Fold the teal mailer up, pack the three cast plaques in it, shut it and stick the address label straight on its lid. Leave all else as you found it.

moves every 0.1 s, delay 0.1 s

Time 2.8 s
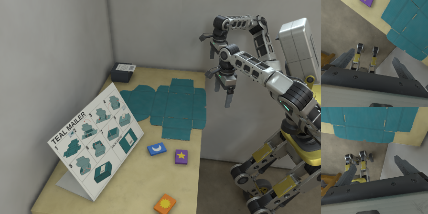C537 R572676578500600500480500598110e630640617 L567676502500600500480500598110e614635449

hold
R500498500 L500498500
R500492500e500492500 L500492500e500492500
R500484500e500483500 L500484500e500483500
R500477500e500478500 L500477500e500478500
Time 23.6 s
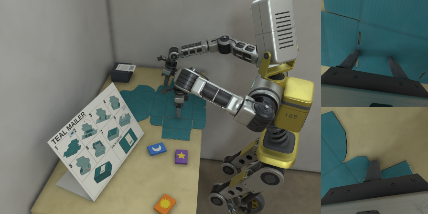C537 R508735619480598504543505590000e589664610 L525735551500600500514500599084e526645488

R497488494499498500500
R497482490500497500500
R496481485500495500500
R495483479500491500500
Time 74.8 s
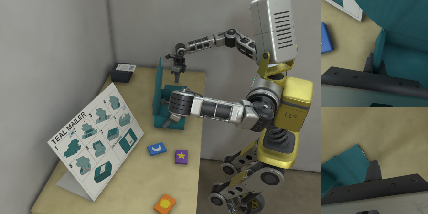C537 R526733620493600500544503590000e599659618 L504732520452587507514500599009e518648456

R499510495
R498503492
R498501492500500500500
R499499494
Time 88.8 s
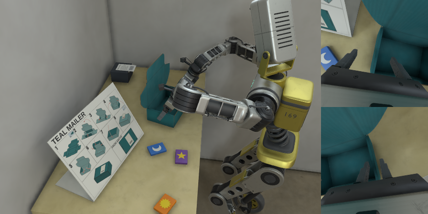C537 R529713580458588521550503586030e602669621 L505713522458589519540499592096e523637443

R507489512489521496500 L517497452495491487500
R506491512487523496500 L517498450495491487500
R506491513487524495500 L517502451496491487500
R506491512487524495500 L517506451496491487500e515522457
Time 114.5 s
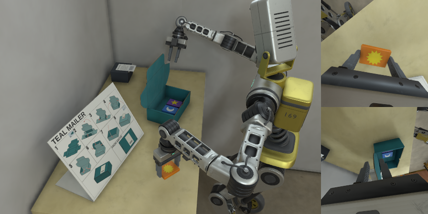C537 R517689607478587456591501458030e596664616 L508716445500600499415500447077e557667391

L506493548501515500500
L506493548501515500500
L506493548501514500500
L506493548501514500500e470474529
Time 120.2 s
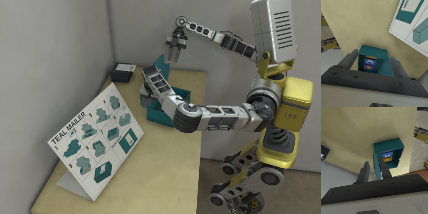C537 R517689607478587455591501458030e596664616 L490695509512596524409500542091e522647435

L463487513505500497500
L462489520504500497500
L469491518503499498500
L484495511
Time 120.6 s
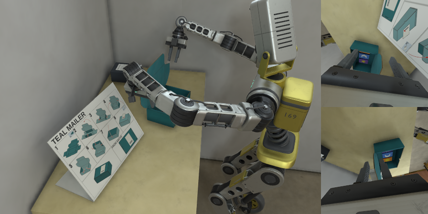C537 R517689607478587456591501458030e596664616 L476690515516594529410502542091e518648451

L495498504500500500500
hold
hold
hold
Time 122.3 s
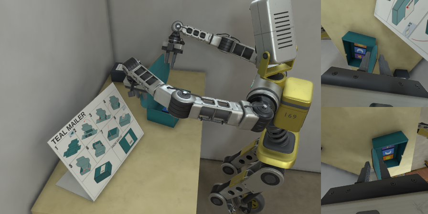C537 R512692599479586454590498456026e592666613 L478692526516594531409502541026e518649456

hold
R500500500500500500495 L500500500500500500495
hold
R500500500500500500495 L500500500500500500495
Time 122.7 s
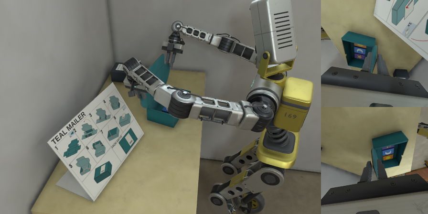C537 R512692599479586454590498456016e592666613 L478692526515594531409501541016e518649455

hold
R500499500500500500497 L500500500500500500497
hold
R500500500500500500497 L500500500500500500497
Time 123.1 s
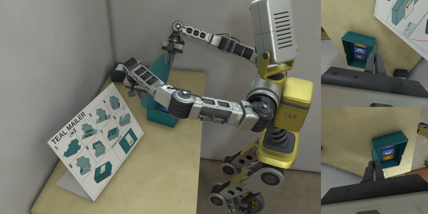C537 R512692599479586454590498456002e592666613 L478692526515594531409501541002e518649455

hold
hold
hold
R500500500500500500497
hold
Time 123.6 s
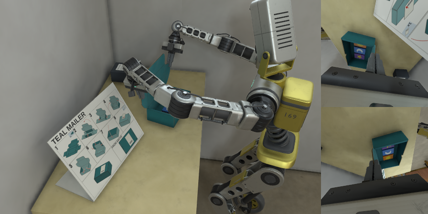C537 R512692599479586454590499456001e592666613 L478692526515594531409501540002e518649455

R500500500500502500500 L501500500500499499500
R502500499500508500505 L504500499500492499500
R505500497501514500500 L507500498500485500500
R507500495501517500500 L509500498500482500500e504492480
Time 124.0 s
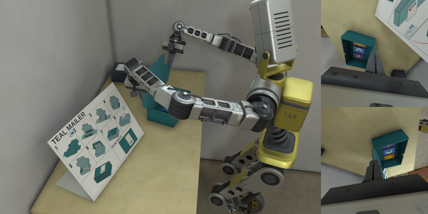C537 R513692598474587457584499446002e596667616 L480692525511594532404501529002e518648451

R507500495501518500500 L509500499500481500500
R506501494500518500500 L509500499500481500500
R505501493500518500500e517499510 L509500500500481499500
R505501493500518500500e514499508 L508500500500481499500
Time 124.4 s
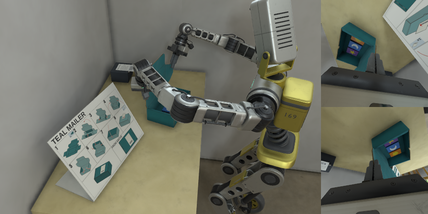C537 R516692596463587467566500425002e604669621 L484692525500594534400500501002e520644444

R505501493500519500500e510499506 L508500501500481499500
R504501492500519499500 L508501502500481499500
R504501492500519499500 L508501502500481499500
R503501492500518500500 L508501503500481499500
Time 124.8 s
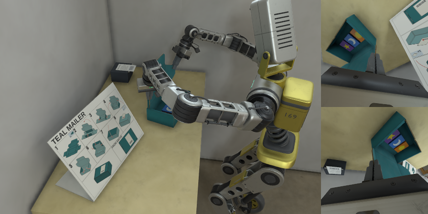C537 R518692592455587479542500409002e608668624 L487692525491594533404500473002e522641441

R502501492500518500500 L507501503500481500500
R502501491500519499500 L507501504500481499500
R501501491500519499500 L507501504500481499500
R501501491500518500500 L507501504500481500500
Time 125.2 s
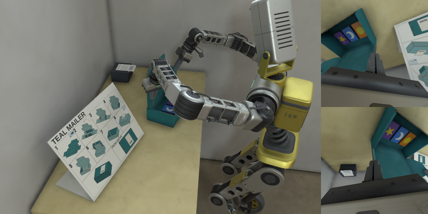C537 R519692588450586495511500401002e608667623 L491692527480594528417500444002e523638442

R501502491500518500500 L507501505501481500500
R501502491500518501500 L507502505501481500500e503488509
R500502491500518502500 L506502505501481501500
R500503491500518503500 L507502505502481502500
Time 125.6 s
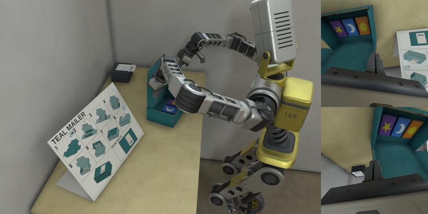C537 R520693584448585509483501401002e604666622 L495693529471593523436499423002e524633446

R501503491500518503500 L507503505503481502500
R501504491501518505500 L508503505503481503500
R502505491501518506500 L508504504504482505500
R504507492502515508500 L509506502505485507500
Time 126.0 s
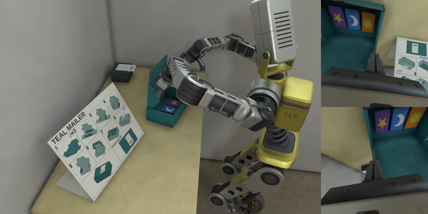C537 R520694580445580526458500409002e599666618 L498694531458589519459500409002e526629451

R506508493503511510500 L509507500506488508500
R508511494504506513500 L510510497507493512500
R510514495506503515500 L511513495507497515500
R512515496507501516500 L511514494507499516500
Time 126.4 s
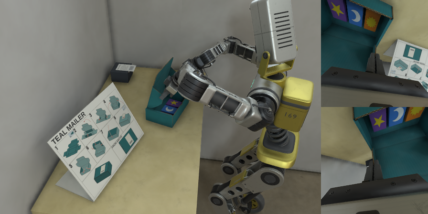C537 R524698577431563536452498413002e599671618 L503699530439576524466503406002e527627452

R511516497506501515500 L510514495507500515500e498504508
R508513498505501512500 L507512497506500512500
R506511499503501509500e502502501 L505509498504499508500
R505509497502500507500e496483499 L504508498503499507500
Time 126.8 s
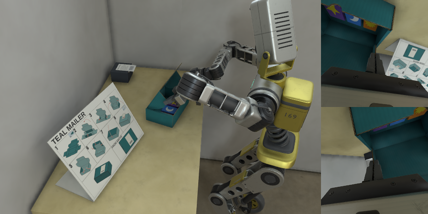C537 R527702576422547541452496412002e601675619 L506703529428562530465504406002e525629455

R505509497502500507500e488459495 L504508498503499507500
R503507499501500504500e489461494 L503505499502500504500
R502504501e497481498
Re501498500 L500500500
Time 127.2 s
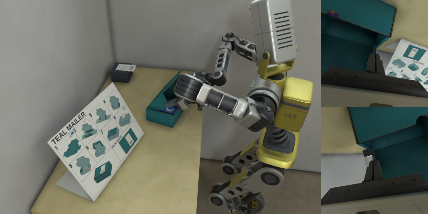C537 R528704575418540542453495412002e597662617 L507705528423555532465505407002e524632458

hold
hold
L500500500500499499540
L500500500500499499540
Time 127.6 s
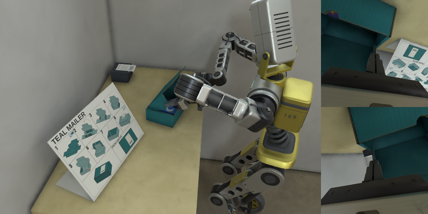C537 R528704575418540542453495412002e597663617 L507705528423555531465505406020e524632458

L500500501500500499540
hold
L500500500
hold
hold
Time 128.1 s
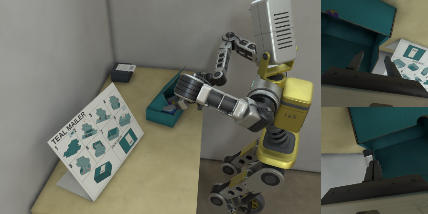C537 R529704575418540542453495412002e598663617 L507705528423556531465505406060e524632458

hold
L501500500
L509500495499500497500
L519499490496501493500e504491493
L517491484492507492500e508485474
L509482479488514493500e510490449
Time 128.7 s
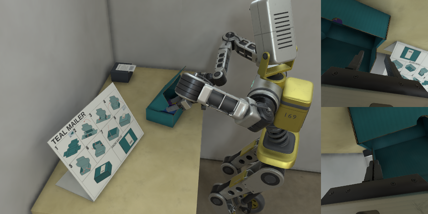C537 R529704576418540542453495412002e597662617 L513702523431566531459500409060e526628453

R500502500 L501475478486520494500e514498437
L497472482485523495500e516504440
L494471492485524497500
L491471501485525499500
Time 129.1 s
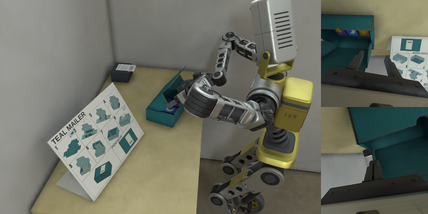C537 R528704575418540542452495412002e597662617 L511690517447577536431486430060e532628429

L489470508484525500500
L488471510484525500500
L488471510484525501500
L488471510485525501500
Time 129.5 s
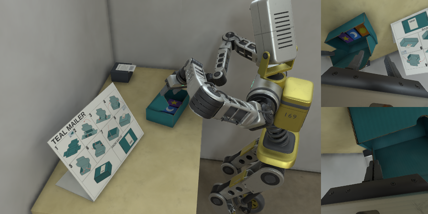C537 R528704575418540542452495412002e597662617 L507678520459584535412474460060e534625429

L489473512485525501500
L490477515484525501500
L496486525484523502500
L503496536484521504500e497488550
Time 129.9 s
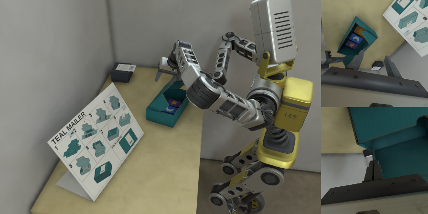C537 R528704575418540542452495412002e597662617 L503668528469591528405468501060e532621442

L507502543484520505500e500490557
L509505545485520505500e502495559
L510510535488516504500
L512514520493510502500
